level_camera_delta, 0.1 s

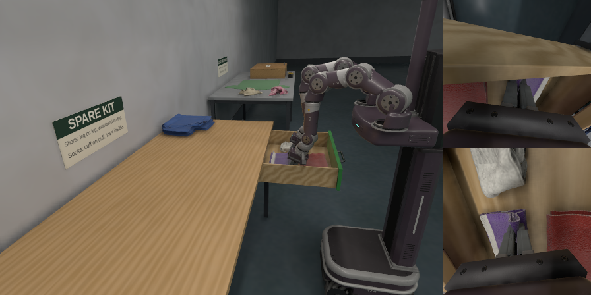R 393 701 1581, -41 90 16, 88 43 -21, 9. L 337 698 1359, -33 90 29, -90 -39 18, 8. Base. Camera 1401, -2 38 93, 100 5 0

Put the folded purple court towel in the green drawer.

R503502499501500500497 L503503499501500500496 B500500500
